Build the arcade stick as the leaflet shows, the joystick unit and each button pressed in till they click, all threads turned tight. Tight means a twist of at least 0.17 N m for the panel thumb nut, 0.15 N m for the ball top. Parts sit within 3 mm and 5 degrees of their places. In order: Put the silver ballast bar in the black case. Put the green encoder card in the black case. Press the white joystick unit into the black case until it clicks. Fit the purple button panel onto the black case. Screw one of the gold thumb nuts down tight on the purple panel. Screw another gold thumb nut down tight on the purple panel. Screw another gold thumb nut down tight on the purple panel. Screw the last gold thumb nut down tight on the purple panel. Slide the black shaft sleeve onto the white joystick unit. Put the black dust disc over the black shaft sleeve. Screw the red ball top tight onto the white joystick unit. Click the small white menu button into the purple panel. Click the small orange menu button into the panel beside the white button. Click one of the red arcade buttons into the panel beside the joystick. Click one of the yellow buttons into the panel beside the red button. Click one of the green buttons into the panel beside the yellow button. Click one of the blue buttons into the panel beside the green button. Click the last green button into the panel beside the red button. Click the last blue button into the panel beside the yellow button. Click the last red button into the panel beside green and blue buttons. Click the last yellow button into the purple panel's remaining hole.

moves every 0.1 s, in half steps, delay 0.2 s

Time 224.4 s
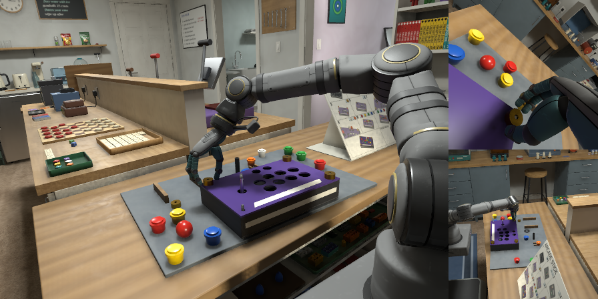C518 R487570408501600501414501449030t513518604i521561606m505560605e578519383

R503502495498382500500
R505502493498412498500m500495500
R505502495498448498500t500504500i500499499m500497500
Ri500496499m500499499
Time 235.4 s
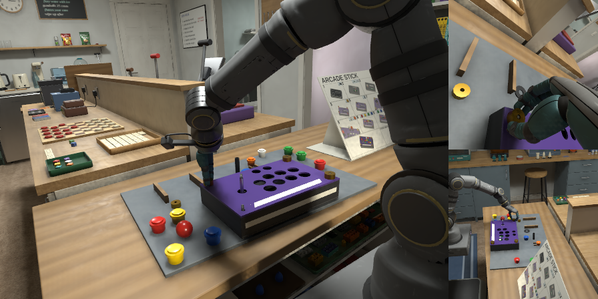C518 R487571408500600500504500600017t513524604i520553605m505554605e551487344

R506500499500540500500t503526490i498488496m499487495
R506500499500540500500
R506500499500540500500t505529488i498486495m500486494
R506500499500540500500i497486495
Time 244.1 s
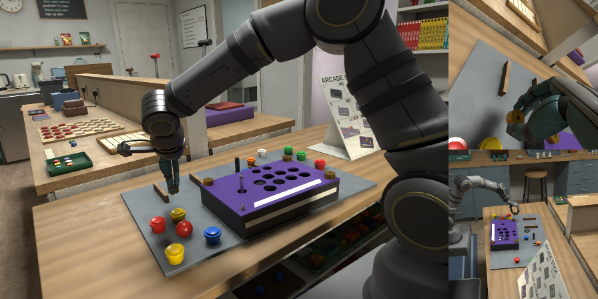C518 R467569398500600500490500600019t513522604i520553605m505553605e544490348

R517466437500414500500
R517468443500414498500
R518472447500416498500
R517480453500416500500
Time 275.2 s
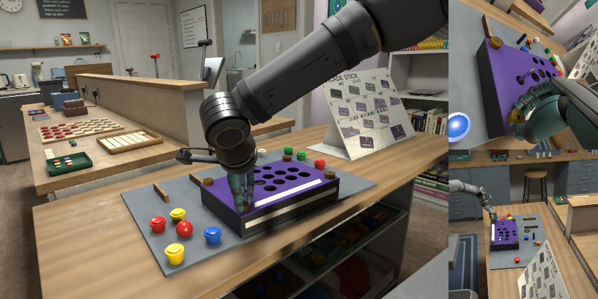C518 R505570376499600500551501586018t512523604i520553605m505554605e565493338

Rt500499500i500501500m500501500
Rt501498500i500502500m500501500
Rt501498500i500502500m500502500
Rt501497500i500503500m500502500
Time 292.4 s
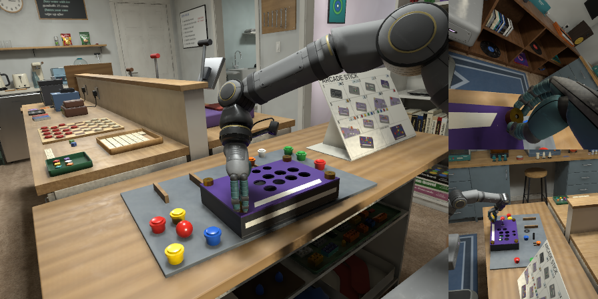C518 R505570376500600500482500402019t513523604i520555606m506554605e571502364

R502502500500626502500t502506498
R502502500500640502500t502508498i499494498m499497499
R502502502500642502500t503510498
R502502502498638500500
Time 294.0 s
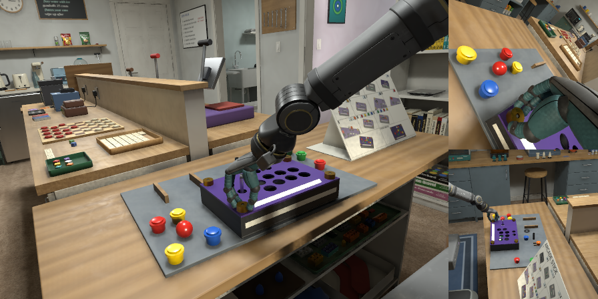C518 R506570375501600498432502573018t513524604i520556605m505555605e587484333

R498500502504626501500
R498500502504636499500
R498500502504642497500
R498502502502644498500
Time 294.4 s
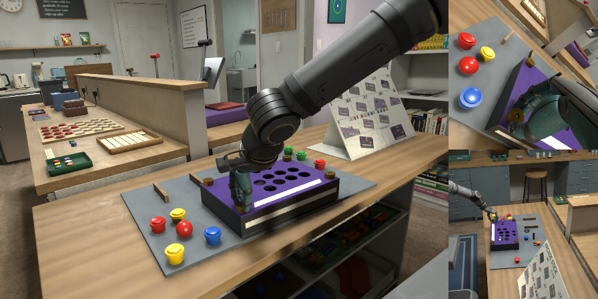C518 R505570376499600499488501599019t512523604i520555605m505554605e578487335

R500502502502632498500
R500502500502612498500t503508498i499495499
R500502500502578498500t501503500i500498500m500499500
R500502500500546498500t501500500i500501500m500501500
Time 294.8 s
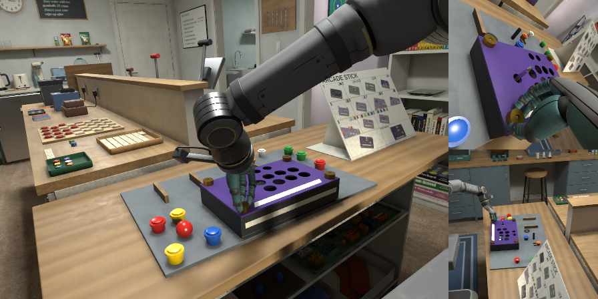C518 R505570376499600500551501586019t512523604i520554605m505554605e567492337

Rt500499500i500501500m500501500
Rt501498500i500502500m500502500
Rt501497500i500502500m500502500
Rt500496500i500504500m500503500
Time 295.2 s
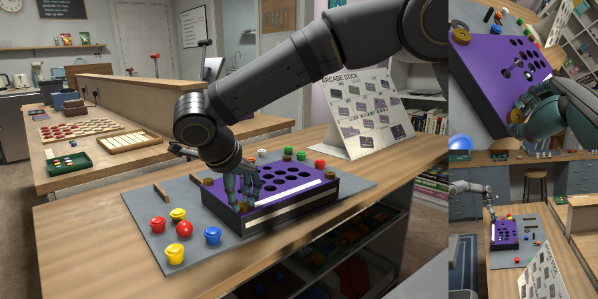C518 R505570376500600500572500569022t512521604i520556606m505556605e560497339

Rt500497500
Rm500502500
R502502502500496500500m500502500
R502502502500484500500t501500500
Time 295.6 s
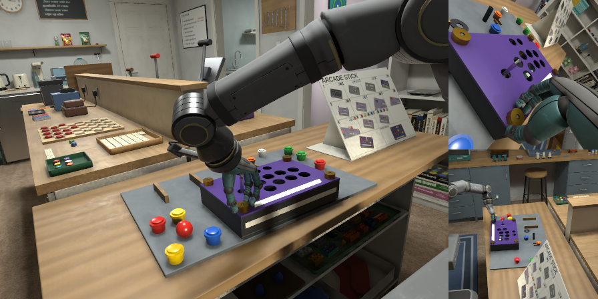C518 R505570376500600500573500569029t512518604i520560606m505559605e560498339

R502502502500468500500m501501500
R502500502500446500500
R500500502500422500500
R500500502500394500500
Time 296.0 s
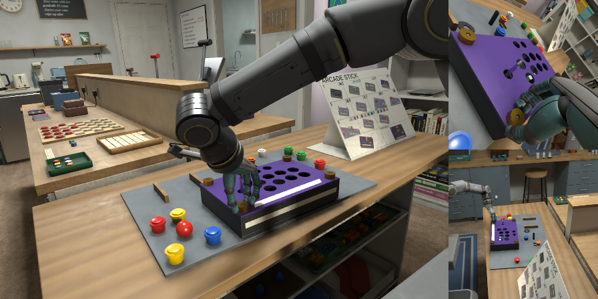C518 R505570376500600500562500578030t513518604i520560606m505560605e562496338

R500502502500374500500
R502502500500364500500
R504502499500364502500
R504502499500370502500
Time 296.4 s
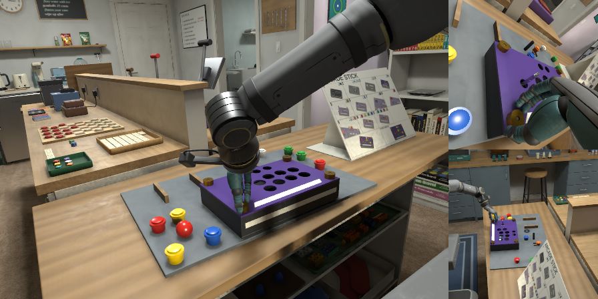C518 R505570376500600500506500600030t513518604i520560606m506560605e574488335

R502502500500380502500
R502502500500392502500
R502502502500404502500
R501500504500416502500
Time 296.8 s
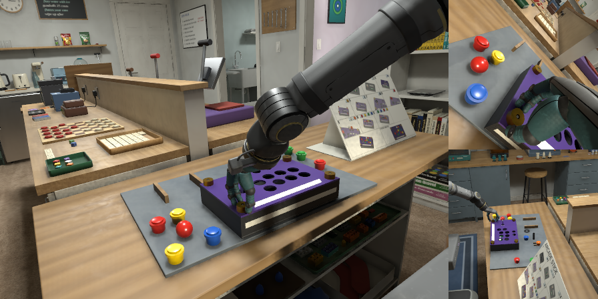C518 R505571375501600499442501581030t513518604i520560606m506560605e586484333

R499500506500424502500
R499500504502428502500
R499500504502428502500
R498500502500424502500
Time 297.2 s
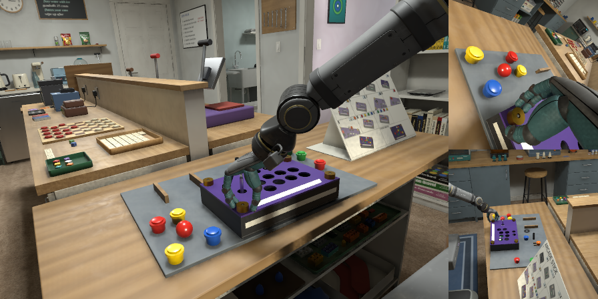C518 R506570376501600499413501549030t513518604i520560606m506560605e589484334

R498500502500416502500
R498500500498406502500
R496500501499394504500
R498500500499382504500
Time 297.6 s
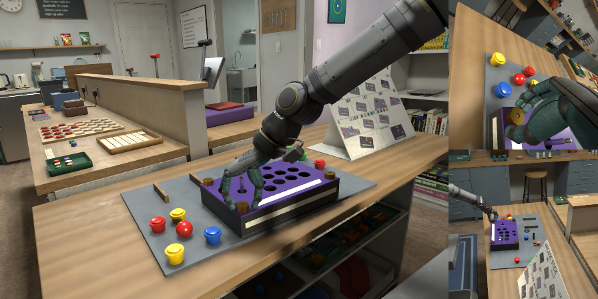C518 R506570376502600500400502508030t513518604i520560606m506560605e588485339

R498502502498370502500
R501502504500362502500
R503504504500358500500
R503504504500364500500t500504500i500495500m500496500
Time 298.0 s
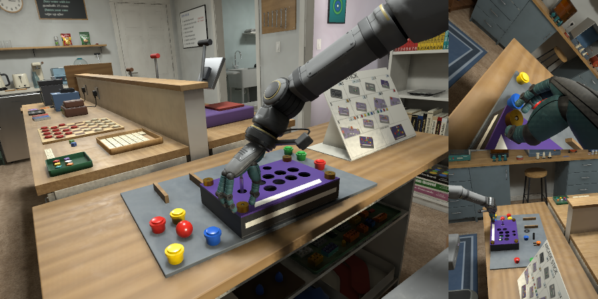C518 R505570375500600500417500444030t513518604i520560606m506560605e582490352

R505504503500380500500t500505500i500494500m500495500
R502504502500404500500t500505500i500494500
R502502502500440498500t500504500m500496500
Rt500503499i499497499m500499500
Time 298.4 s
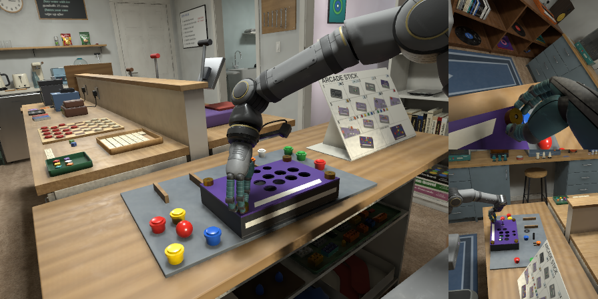C518 R505570376499600500471500404022t513522605i520556606m506556605e573500363

R502502502t500507498i499495498m500498499
R502502502500506500500t500509497i499493497m499497498
R502502502500534500500i499493498
R502502500500566500500t501509498i499492498m500496499
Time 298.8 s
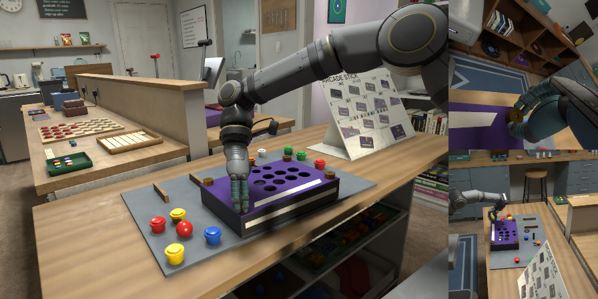C518 R505570376500600500483500401019t513524604i520555605m505555605e571503364

R502500500500600500500
R502500500500624500500
R502500502500640502500t502510498i499494499
R502502502500644502500
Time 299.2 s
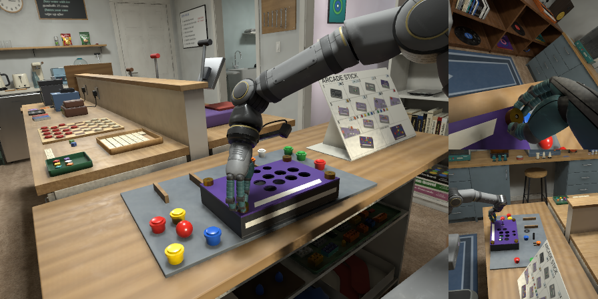C518 R505570376500600501450501413019t512523604i520554605m505554605e575498362

R502502502498640502500
R502502502498630502500t503511497
R502502502500618500500
R502502502500604500500
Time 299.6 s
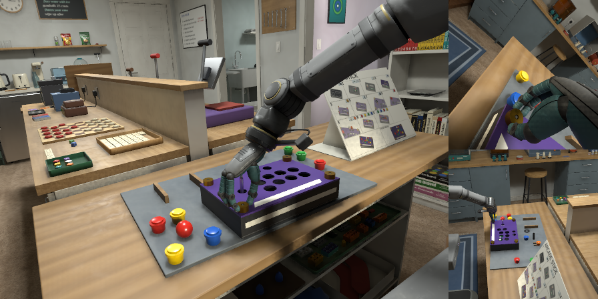C518 R505570376500600500404501471019t511523604i520554606m506554605e585488348

R502502500500590502500
R502502500500578502500
R500502500500570502500
R500502498500568500500t504509498i498492498
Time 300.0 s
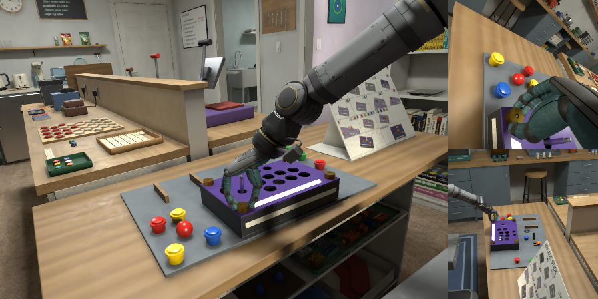C518 R506570376501600500405501532018t512524604i520555606m506555605e589484336

R498502498502566500500
R498502500502570500500
R498500502502574502500
R498500502504564501500t502504499i500496499m500498499
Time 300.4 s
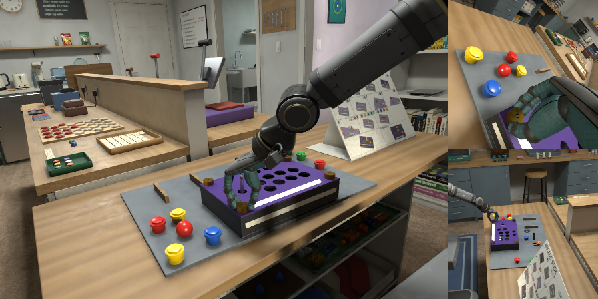C518 R506570376501600499423501564019t512524604i520555606m506555605e588484333

R498500502504544501500t500501500i500501500m500501500
Rt500499500
Rt501499500i500502500m500502500
Rt501498500i500503500m500502500
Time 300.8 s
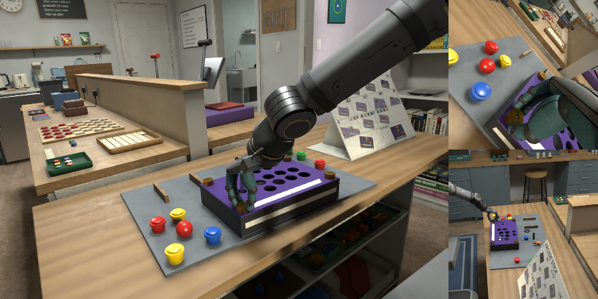C518 R505570376500600500444500583021t511522604i520556606m506556605e586484333

Rt501497500i500504500m500504500
Rt501497500i500504500
hold
R502504500t501504500i500493499m500496500
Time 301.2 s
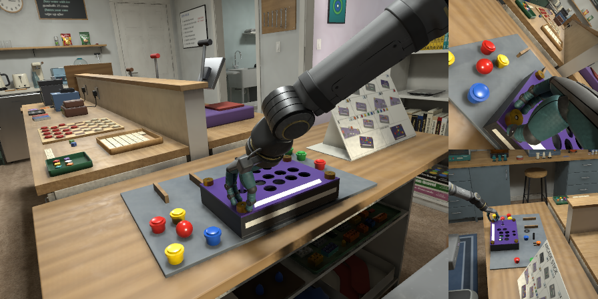C518 R505570376500600500445500583027t512520604i520559606m506559605e586484333

R502506500t501505500
R502508500m500495500
Rt500504500m500495500
Rt500499500i500499500m500499500
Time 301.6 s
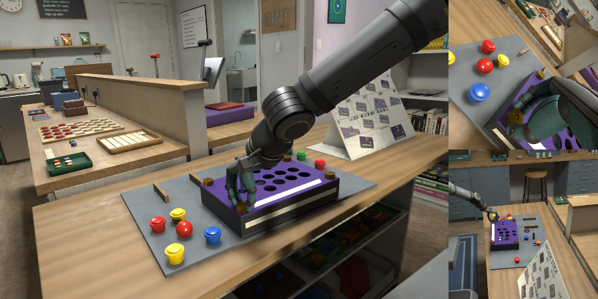C518 R505570376500600501445499583021t513522604i520555605m506556605e586484333

Rt501512497i499494498m499495498
R500506500498504500500t502523492i498488496m499490495
R500506500500514500500t503526490i498487495m499489495
R500504502500526500500t502520493i498489497m500492497
R500504502500534500500i498489497m500491497
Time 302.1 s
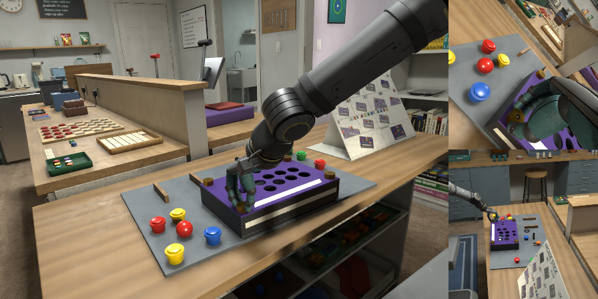C518 R505571376500600500446500584017t513524604i520553605m505554604e585485333

R502504502500538500500
R502504502500540500500t503523492i498488496m500489496
R502504502500540500500t505525490i497486495m500487495
R502504502500540500500t506528488i497485494m499486494
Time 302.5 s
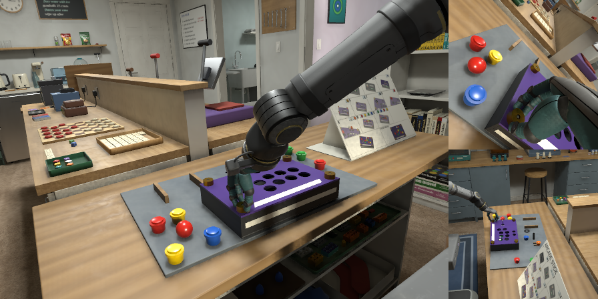C518 R505571375500600500463500593017t511524604i521553605m505554605e583485334

R502504502500540500500
R502504502500540500500
R502504502500542500500
R502504502498542500500
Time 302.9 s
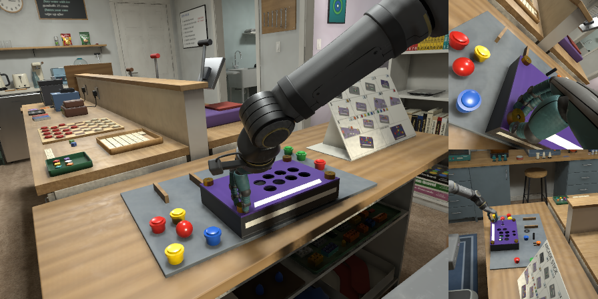C518 R505571375500600501484499599016t510525604i520553605m504554605e579486334

R502504502498542500500
R504504501500540498500
R504504501500540498500t510527488
R504504501500540500500
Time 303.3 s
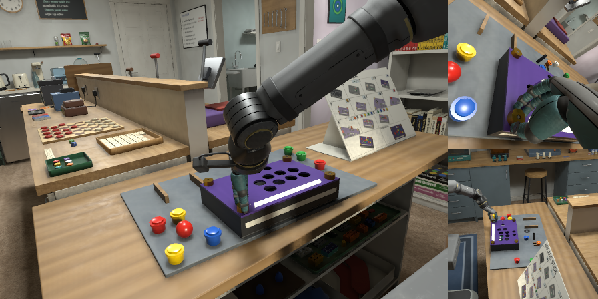C518 R505571376500600500506500600015t508525604i521552605m504554605e574488335

R504504501500538500500
R504504501500528500500
hold
hold
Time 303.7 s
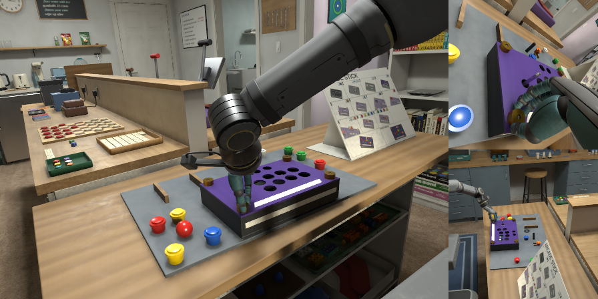C518 R505571376500600501524500597015t508525604i521552605m504554605e571490336

Rt512527488i497485494
hold
Rt512526489
Rt506513497i497493498m501494498
R500502502498502500500t499500500i499500500m500501500
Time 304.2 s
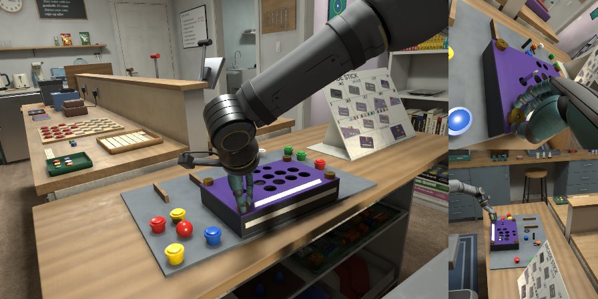C518 R505571375500600501528499596015t509525604i522552605m504554605e570491336

Rt499499500i499501500
Rt500499500i499502500m499502500
R502502502500502500500t501498500i499502500m500502500
Rt501497500i500503500m500503500
Rt503493500i499507500m501506500
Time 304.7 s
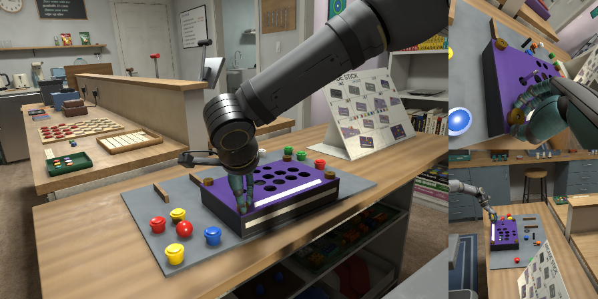C518 R505571376500600500529500596020t508523604i522555605m504556605e570491336

Rt503494500m501505500
Rt503496500i499504500m501503500
Rt502499500i499501500m501501500
R500496502t502503501i499497500m501497500
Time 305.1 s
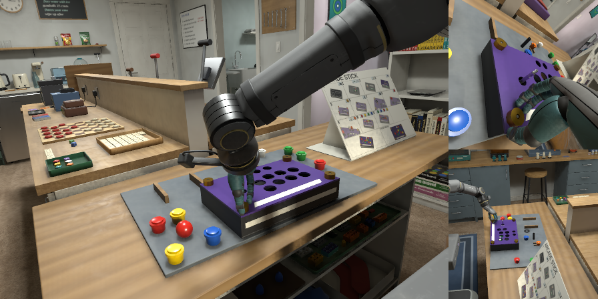C518 R505571376500600500529500596032t511517604i521562605m505561605e570491336

R500474502t502509499i499496499m500496499
R501448506500498500500t501502500i500497500m500498500
R502424524500496500500t501508498i500496499m500496499
R501416548500492500500t501515496i499492498m500492498
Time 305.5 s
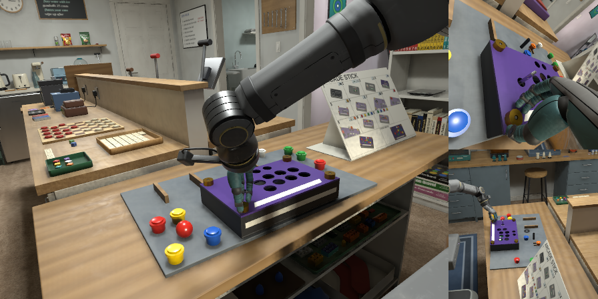C518 R505567376500600500529500596024t513522604i520558605m505558605e571490336

R504436588500488500500t500503500i500499500m500498500
R505464623500486500500t500494502i500503501m500503501
R505494647500484500500
R504510657500484500500
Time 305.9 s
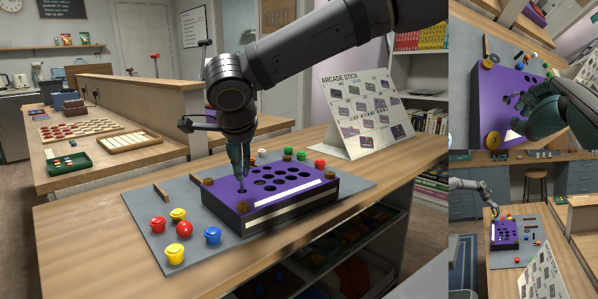C518 R505557384500600500525500597012t513529602i519554604m505554604e574489336

R505516661500484502500
R505518663500484502500
R505520663502484502500
R505520663502484502500
